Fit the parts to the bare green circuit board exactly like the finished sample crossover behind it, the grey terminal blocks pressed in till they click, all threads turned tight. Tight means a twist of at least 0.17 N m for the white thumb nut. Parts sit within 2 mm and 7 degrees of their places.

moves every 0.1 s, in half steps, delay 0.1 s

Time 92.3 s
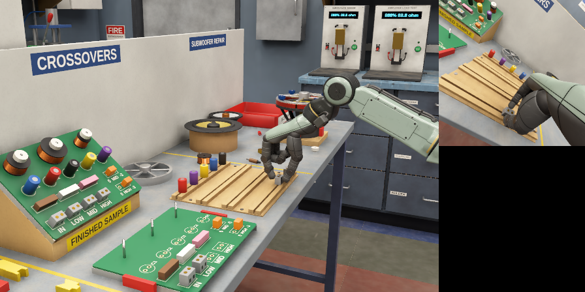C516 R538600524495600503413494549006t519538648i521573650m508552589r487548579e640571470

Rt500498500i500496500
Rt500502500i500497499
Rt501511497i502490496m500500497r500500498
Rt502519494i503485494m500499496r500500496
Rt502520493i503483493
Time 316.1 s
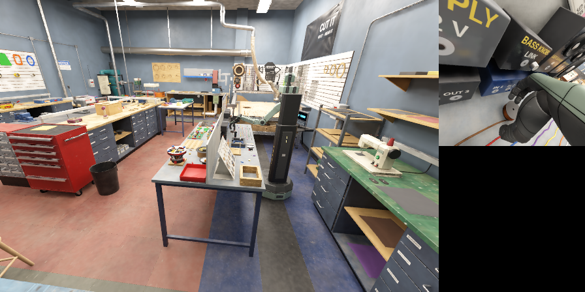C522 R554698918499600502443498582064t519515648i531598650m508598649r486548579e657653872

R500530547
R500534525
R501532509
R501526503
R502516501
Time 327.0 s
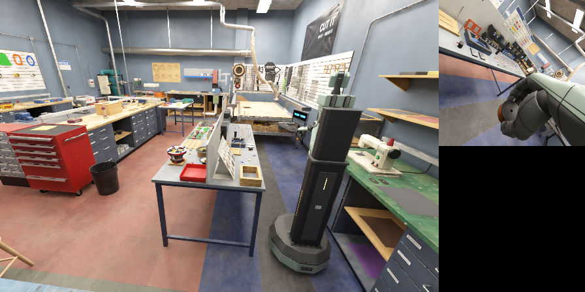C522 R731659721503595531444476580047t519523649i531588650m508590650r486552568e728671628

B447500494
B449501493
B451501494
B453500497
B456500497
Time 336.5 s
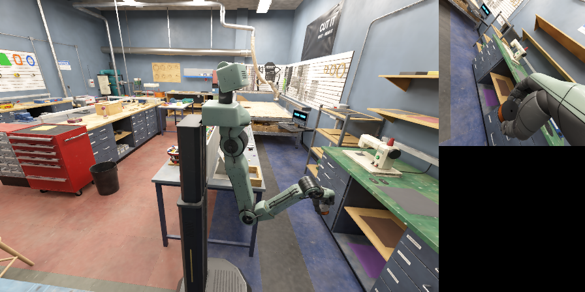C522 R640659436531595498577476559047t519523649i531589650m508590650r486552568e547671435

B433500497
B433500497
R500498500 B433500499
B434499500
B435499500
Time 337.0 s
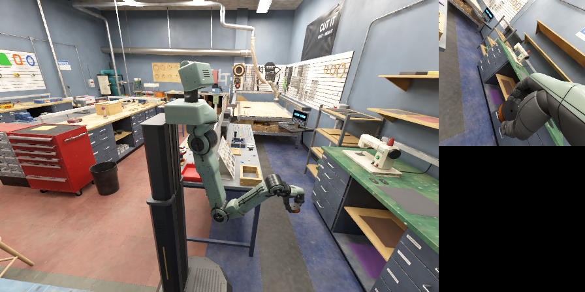C522 R602659438531595498577476559047t519523649i531589650m508590650r486552568e510671437

B435500499
B436500498
B438500499
B440500500
B442500500
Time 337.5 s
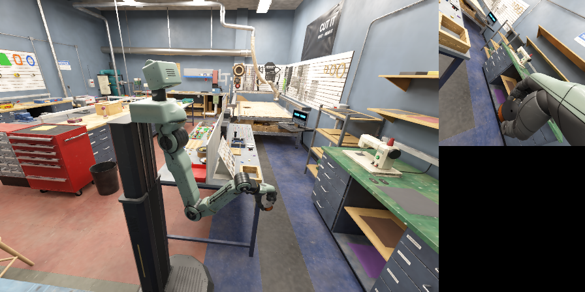C522 R567659440531595498577476559047t519523649i531589650m508590650r486552568e474671439

B443500500
B445500499
B448500499
B451500500
B453500500
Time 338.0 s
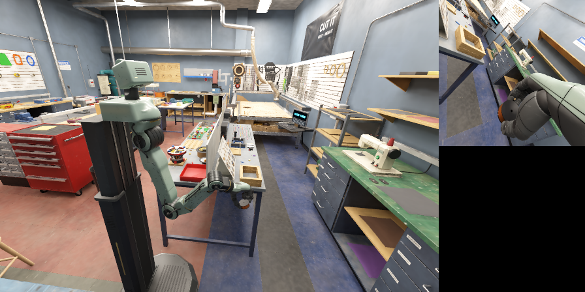C522 R536659442531595498577476559047t519523649i531589650m508590650r486552568e443671441

B455500500
B458500500
B462500500
B465500500
B468500500
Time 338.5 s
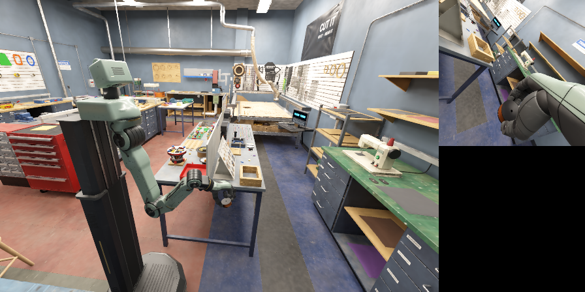C522 R513659444531595498577476559047t519523649i531589650m508590650r486552568e419671443

B472500500
B476500500
B479500500
B482500500
B486500500
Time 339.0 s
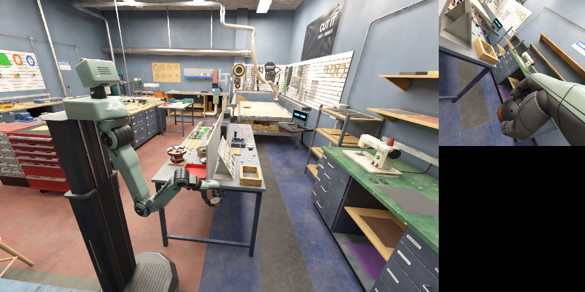C522 R499659444531595498577476559047t519523649i531589650m508590650r486552568e404671444

B490500501
B493500501
hold
hold
hold
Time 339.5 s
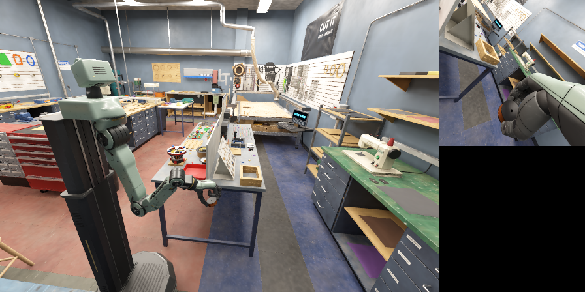C522 R495659444531595498577476559047t519523649i531589650m508590650r486552568e399671444

B499500499
B496500496
B493500491
B489500486
B485500480
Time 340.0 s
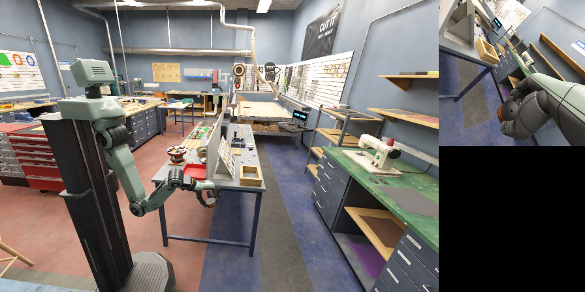C522 R493659442531595497578476558047t519523649i531589650m508590650r486552568e398671444

B480500475
B477501471
R496496499 B473501466
B470501463
R498498499 B467501459
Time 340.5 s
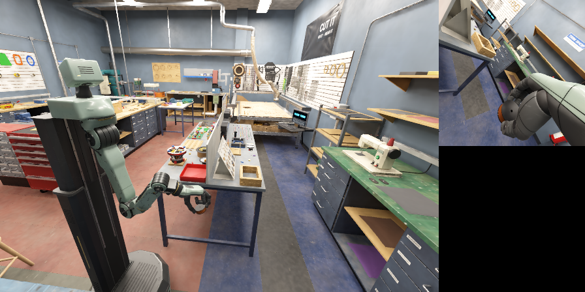C522 R481659430530595494583476550047t519523649i531589650m508590650r486552568e385671441

B464502455
B460502451
B457502449
B454502446
R497498501 B453503442
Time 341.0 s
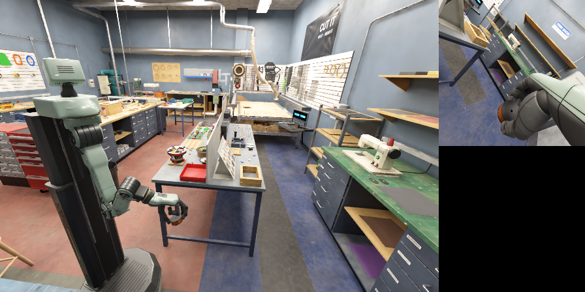C522 R450659410529595489592476533047t519523649i531589650m508590650r486552568e362671438

B451503439
Rt502520496 B449503438
B446503437
B445504434
B444504433
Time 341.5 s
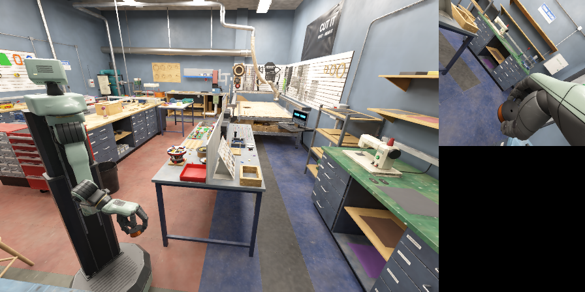C522 R409659393525595482597476510047t519523649i531589650m508590650r486552568e330671442

B444504433
B443504432
B443504431
B443504432
B443504432
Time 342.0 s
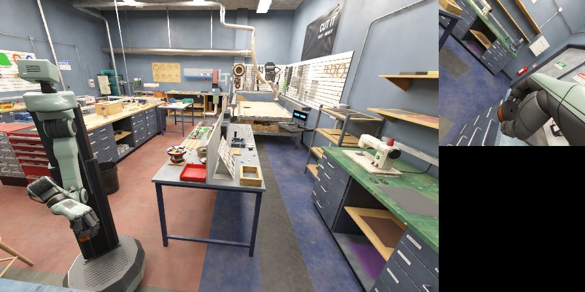C522 R360659387520595476596476484047t519523649i531589650m508590650r486552568e297671455

B444504433
B445504434
B446504435
B447504437
B449504440
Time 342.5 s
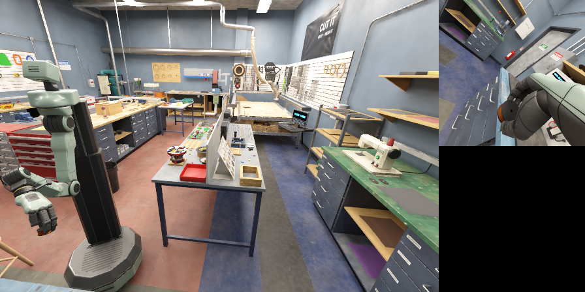C522 R312659393513595472588476459047t519523649i531589650m508590650r486552568e269671476

B451503442
B453503445
B455503447
B458503450
B461503454
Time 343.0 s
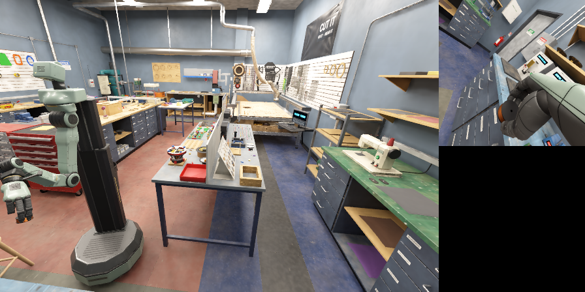C522 R273659409506595470577476441047t519523649i531589650m508590650r486552568e249671500

B464502458
B467502464
B471502468
R503498499 B475501472
B478501477
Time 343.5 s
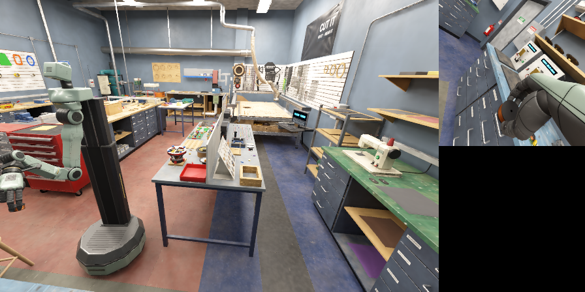C522 R248659425501595469566476429047t519523649i531589650m508590650r486552568e239671519

B481501481
B485501485
R502500501 B490501489
B494501493
hold
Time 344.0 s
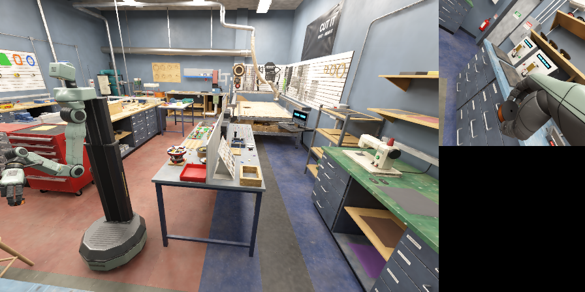C522 R240659434499595469562476425047t519523649i531589650m508590650r486552568e236671529

B498501498
B495501497
B491501498
B488501501
B484501503
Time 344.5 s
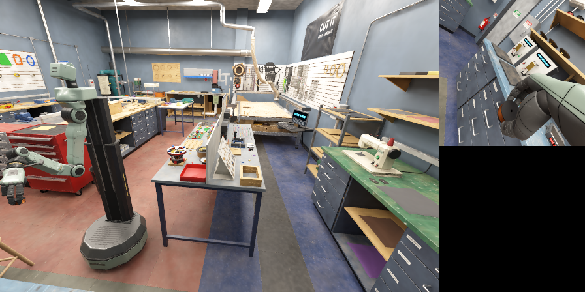C522 R238659437499595469561476424047t519523649i531589650m508590650r486552568e235671532

B480501504
B476500506
B473500508
B470500508
B466500508
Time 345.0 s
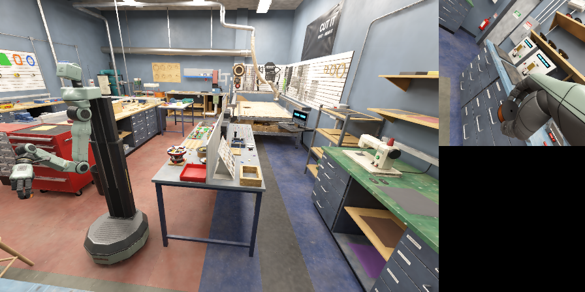C522 R238659449498595469560476424047t519523649i531589650m508590650r486552568e235671544

B463499509
B460499509
B457499507
B454499506
B451499506
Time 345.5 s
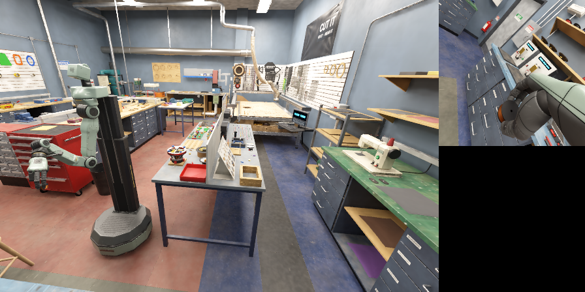C522 R239659471499595469561476424047t519523649i531589650m508590650r486552568e237671565

B449498505
B446498504
B444498501
B442499499
B441499499
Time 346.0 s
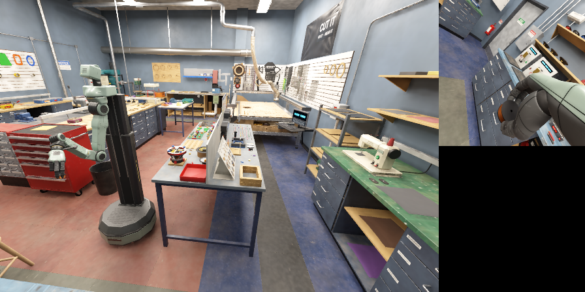C522 R242659497499595469561476425047t519523649i531589650m508590650r486552568e238671594

Rt500520496 B439499499
B437499499
B436499498
B435499498
B434499498
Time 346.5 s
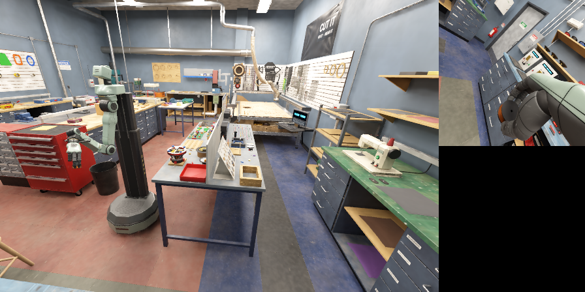C522 R244659535499595469561476425047t518523649i531588650m508590650r486552568e240671628

R500498500 B433499498
B433499497
B433500497
B434500497
B434500499
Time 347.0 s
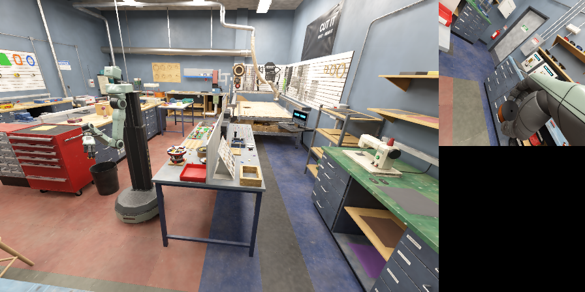C522 R244659572499595469561476424047t518523649i531588650m508590650r486552568e241671665

B434499500
B434500500
B435500498
B436500499
B437500500
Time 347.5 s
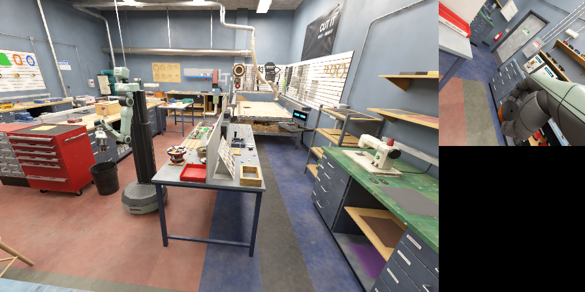C522 R245659605499595469561476424047t518523649i531588650m508590650r486552568e242671701

Rt502520496m500490497 B439500499
B441500499
B443500500
B444500500
B447500500
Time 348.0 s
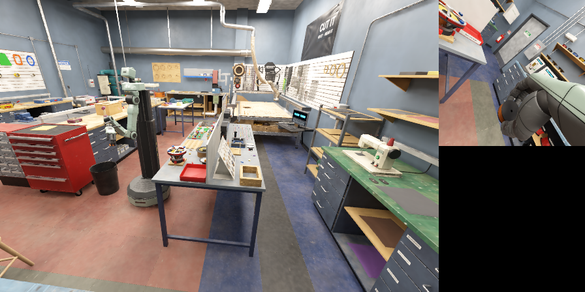C522 R247659639499595469561476424047t519523649i531588650m508590650r486552568e243671735

B449500500
B452500500
B455500500
B458500500
B460500499
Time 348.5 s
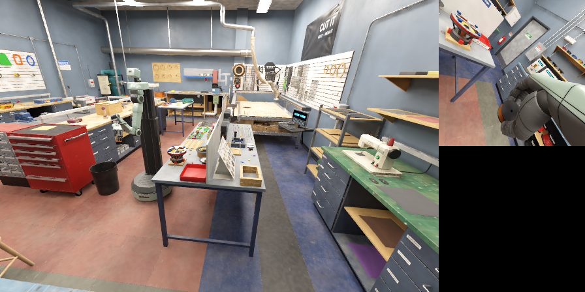C522 R248659666499595469561476424047t519523649i531588650m508590650r486552568e245671762

B463500499
B466500500
B470500500
B474500500
B477500500
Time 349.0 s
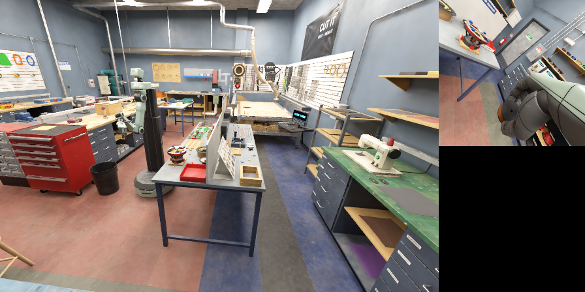C522 R248659688499595469561476424047t519523649i531588650m508589650r486552568e245671782

B481500500
B484500500
B488500501
B492500501
B496500501
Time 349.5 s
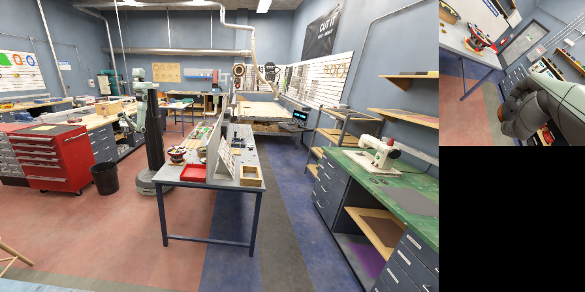C522 R249659697499595469561476424047t519523649i531588650m508589650r486552568e246671792

hold
hold
hold
hold
R513500505500498500500
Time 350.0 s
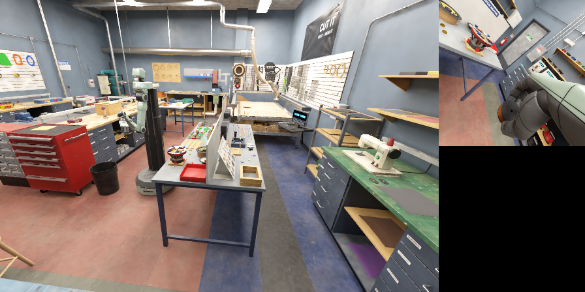C522 R249659697499595469561476424047t519523649i531588650m508590650r486552568e246671793

R530502506500494500500
R555506511502488501500
R583510517504482501500
R608514523504476501500
R622516526504472501500
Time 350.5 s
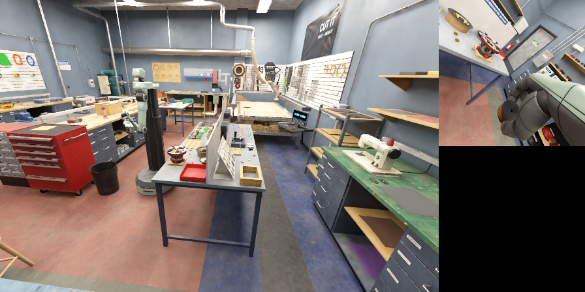C522 R264661700501596471569478431047t519523649i531588650m508589650r486552568e249671795

R630516527504470501500
R631516525504472499500
R631518525504472499500
R631518525504470499500
R632516527504470499500
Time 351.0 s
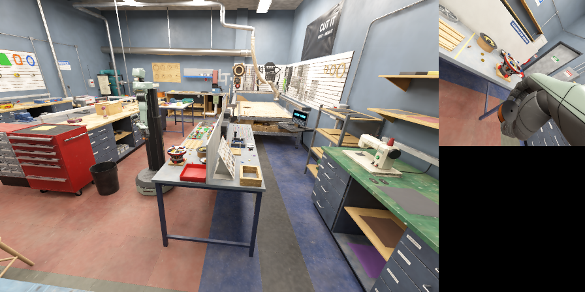C522 R300666707506597476586483451047t519523649i531588650m508589650r486552568e257672796

R632514527504470499500
R635516526504470499500
R635516526504470499500
R632516529504470499500
R630516535505470498500
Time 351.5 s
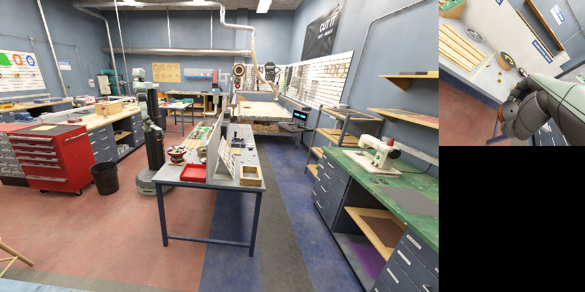C522 R337671715510598483596486476047t519523649i531588650m508590650r486552568e268669790

R626516546505470498500
R621514560504468499500
R612512573504468501500
R604512585504470501500
R593512598502472501500
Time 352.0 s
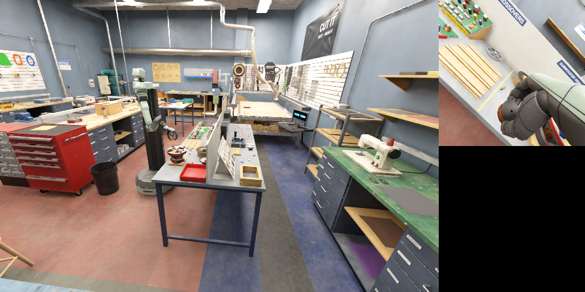C522 R370676732512599490599489505047t519523649i531588650m508590650r486552568e282665786

R581510607502474501500
R568506615502474501500
R559506621501474503500
R556508626501476503500
R553506627503476503500
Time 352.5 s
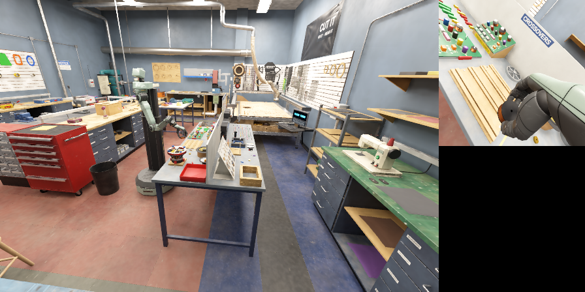C522 R388679760511599494596491527047t519523649i531588650m508590650r486552568e291664793

R551506626503476503500
R554506625503476503500
R553506627503476503500
R553506627502476501500
R551506626502476501500
